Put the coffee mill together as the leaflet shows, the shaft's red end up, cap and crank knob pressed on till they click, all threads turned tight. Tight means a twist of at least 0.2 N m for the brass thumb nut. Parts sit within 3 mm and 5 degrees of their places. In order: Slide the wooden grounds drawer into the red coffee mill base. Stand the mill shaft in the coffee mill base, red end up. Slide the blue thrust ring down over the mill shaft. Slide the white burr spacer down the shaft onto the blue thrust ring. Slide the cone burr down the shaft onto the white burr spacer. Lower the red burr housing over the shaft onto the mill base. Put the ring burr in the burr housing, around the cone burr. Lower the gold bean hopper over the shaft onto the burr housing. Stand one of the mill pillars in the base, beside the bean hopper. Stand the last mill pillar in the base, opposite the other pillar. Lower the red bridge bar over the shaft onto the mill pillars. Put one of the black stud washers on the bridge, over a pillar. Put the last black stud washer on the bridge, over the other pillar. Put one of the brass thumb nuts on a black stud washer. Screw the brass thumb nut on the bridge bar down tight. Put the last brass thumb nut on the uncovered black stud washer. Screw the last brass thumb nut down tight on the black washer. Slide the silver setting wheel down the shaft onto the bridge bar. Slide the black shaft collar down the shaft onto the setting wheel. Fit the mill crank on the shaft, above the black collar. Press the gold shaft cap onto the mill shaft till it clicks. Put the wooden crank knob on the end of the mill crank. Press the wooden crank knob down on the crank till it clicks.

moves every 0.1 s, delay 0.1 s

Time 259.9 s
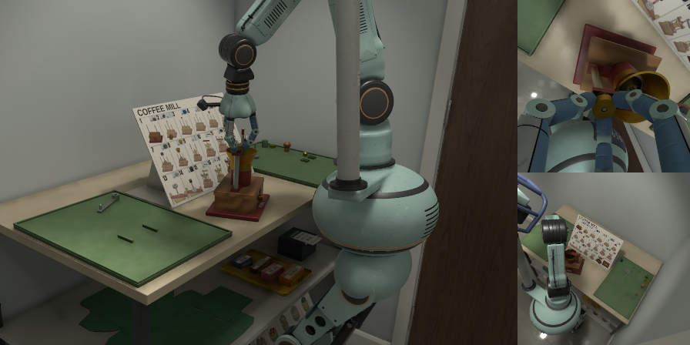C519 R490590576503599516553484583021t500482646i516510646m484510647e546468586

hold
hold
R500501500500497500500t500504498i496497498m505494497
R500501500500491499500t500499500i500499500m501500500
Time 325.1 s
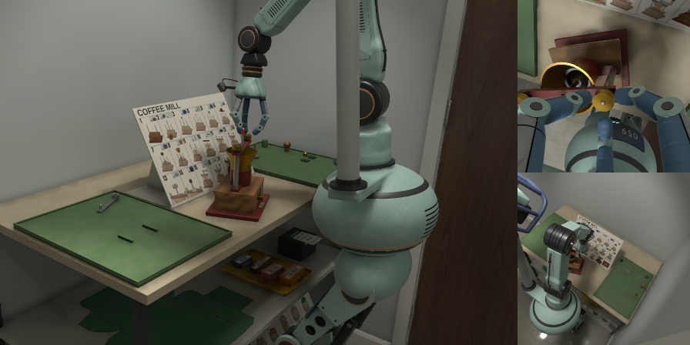C519 R496586608496598483575514564032t500476646i521511646m480513647e557466593

hold
hold
Rt500499500m499500500
Rt500491503i507504503m492504503
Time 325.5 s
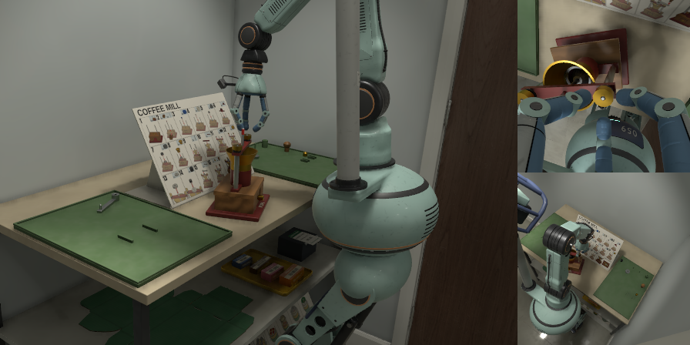C519 R496585608496598483575514564033t500476646i521512646m479512647e558466592

Rt500473505i523513505m477513505
Rt500455503i539523503m461523503
Rt500455498i541524497m459524497
Ri529517495m471517495
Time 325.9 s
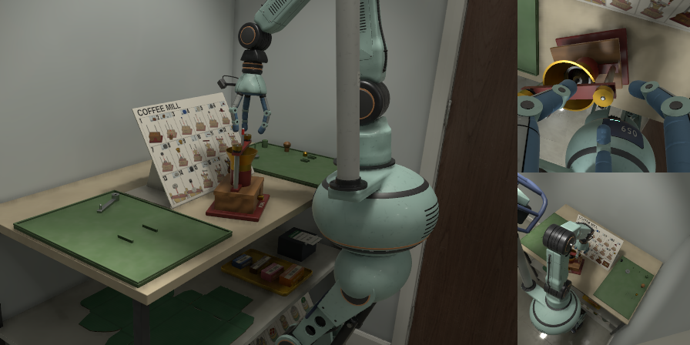C519 R496585608496598483575514564101t500440652i550529652m450529652e557466592

Rt500484495
Rm495503498
Ri502501499
Rt500501500
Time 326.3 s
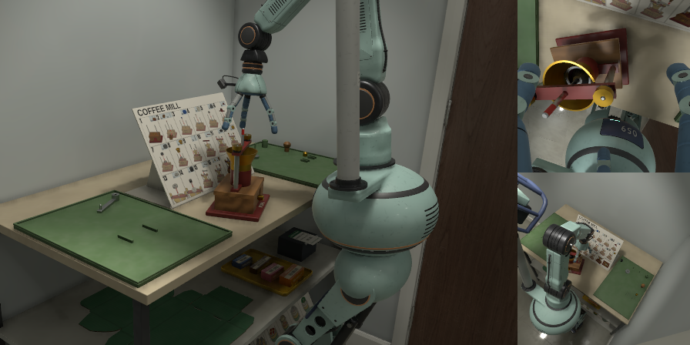C519 R496585608496598483575514564142t500417646i570541647m430541647e557466592

R501499501t500507500i495497499m505497499
R503496505t500514501i490494500m510494500
R507495511t500512500i490494499m509495499
R512499522501501500500t500509500i491495500m509495500
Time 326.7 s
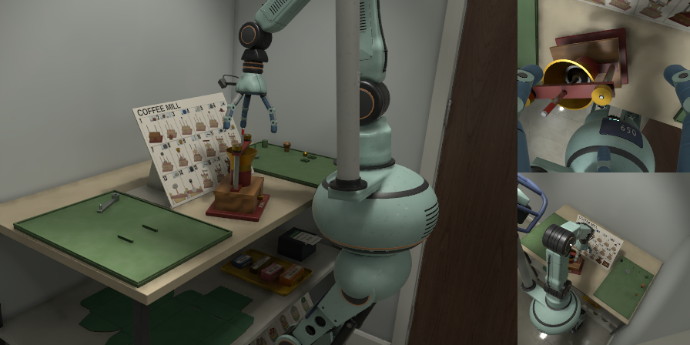C519 R497584609496598483575514564130t500427647i563536647m437536647e559466592

R516504533t500506500i490494500m509495500
R517509541502502499500t500504500i490494500m510494500
R517513546503502499500t500505500i490494500m509494500
R515516548503502499500t500506500i490494500m509494500
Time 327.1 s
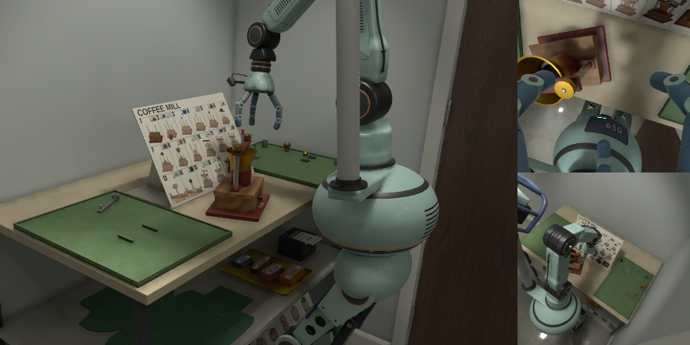C519 R503586625496599485577513563107t500436647i551529647m448530647e556467596

R512517548503503499500t500508500i490494500m510494500
R510517547504503499500t500508500i490494499m510495500
R508518548504503499500t500509500i490494494m510495496
R506518549504502499500t500509500i490494490m510494491
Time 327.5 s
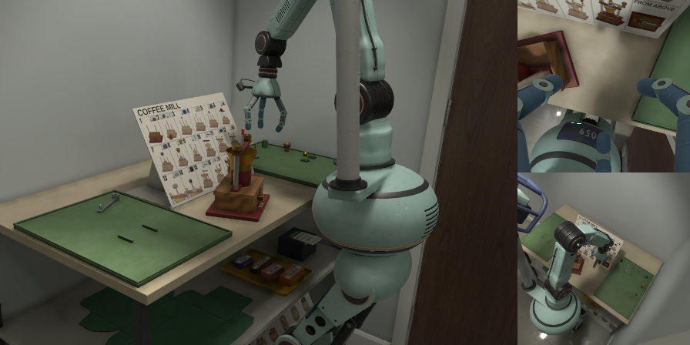C519 R509593646496599489580510560082t500445647i539522646m459523647e549471607

R504519549504502499500t500508500i490494488m511493487
R502519548504503499500t500511494i496498494m504498494
R500520548504503499500t500512490i497499495m503498494
R498520548504503499500t500512488m502499497
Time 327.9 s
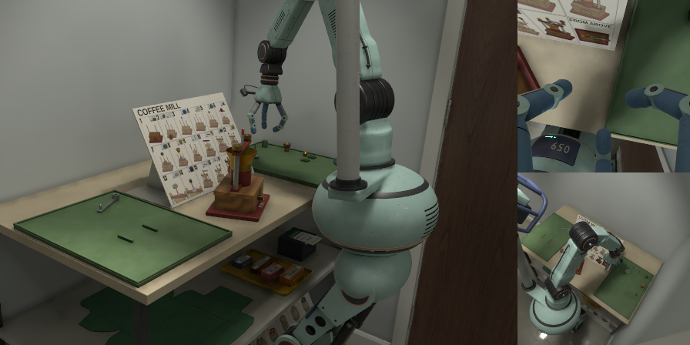C519 R510601667497600493582506557057t500458644i529516635m470517636e543478622

R496521548503503499500t500509493i498499498m502499498
R494522547503502499500t500506501i493496497m507496497
R492523547504502499500t500499501i500499500m500500499
R490523545504503499500t500500497i501500500m500500499
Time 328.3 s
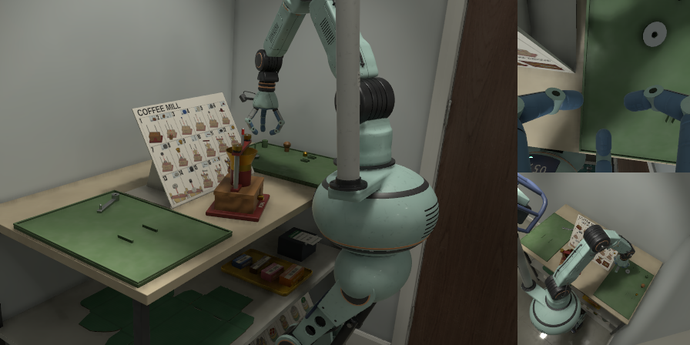C519 R509610688499600496584503554043t500469637i524514631m475514632e537490637

R489524542t500499497i503502501m497502501
R489524535503501500500t500501497
R490524527
R492520516
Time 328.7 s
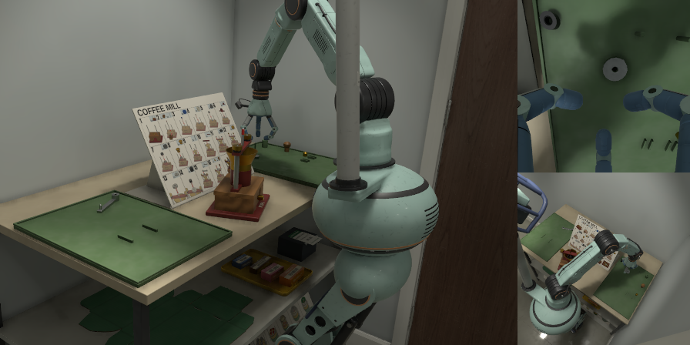C519 R504621705500600500586500552047t500468633i527516632m473516633e533503648

R495515507
R498507502
hold
R500501500
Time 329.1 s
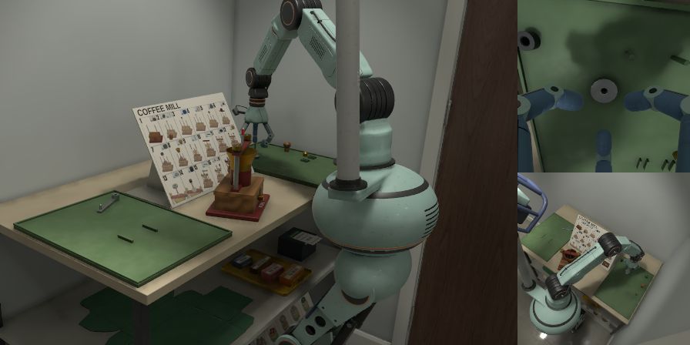C519 R503626708500600500586500552047t500469633i527516632m473516633e532506650

hold
hold
hold
R500506500
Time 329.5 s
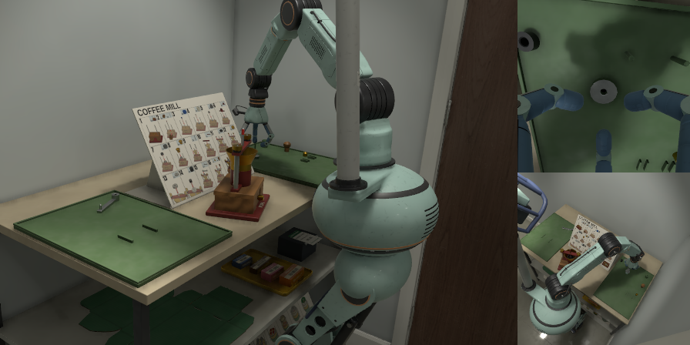C519 R503626708500600501586500552047t500469633i527516632m473516633e532506650

R500514500
R499520500
R499521500
R500518500
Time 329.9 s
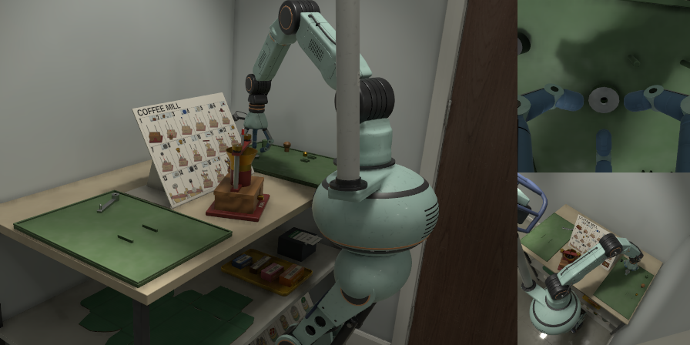C519 R502634708500600500586500552047t500469633i527516632m473516633e530511653

R500512500
R500506500
hold
R500500500500501500500
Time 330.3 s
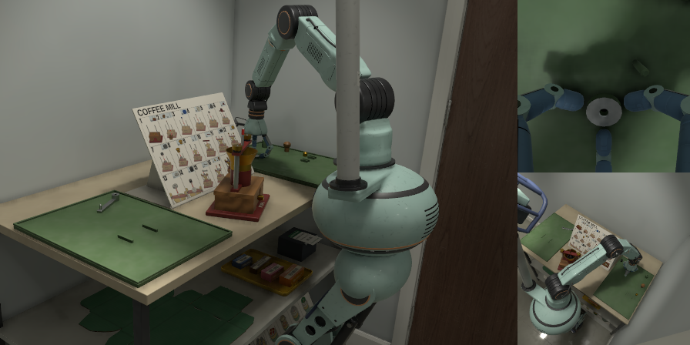C519 R502637708500600501586500551047t500469633i527516632m473516633e530513654

hold
hold
Rt500504500i496498500m504497500
hold
Ri496498500m504497500
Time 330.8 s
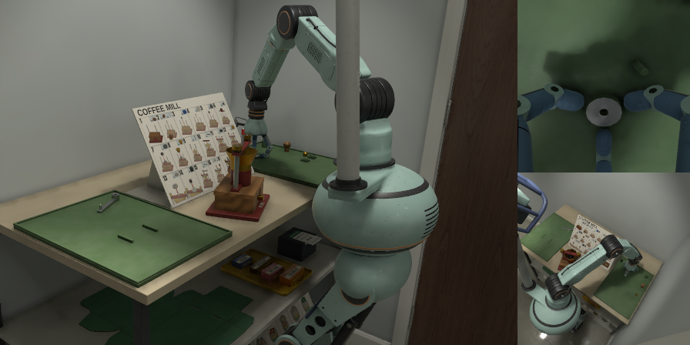C519 R502637708500600501586500551043t500471633i525515632m474515633e530513654

Rt500506500i496497500m505498500
Ri496497500m505498500
Ri496497500m505498500
Rt500503500i496498501m499500500
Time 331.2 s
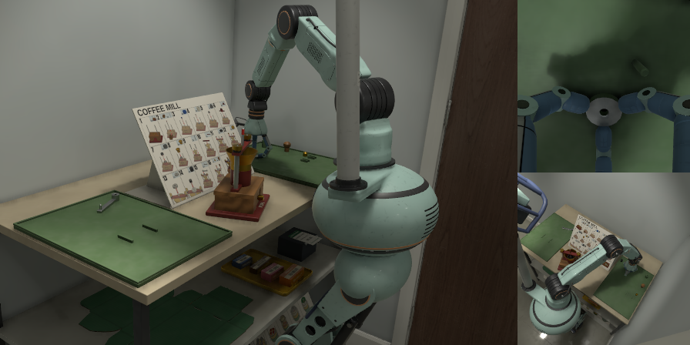C519 R502637708500600501586500551032t500477633i521512632m479512633e530513654

Rt500499499i499499499m502499498
Rt500501498i496498497m505497497
Rm506497497
Rt500503499i495497498m506497498
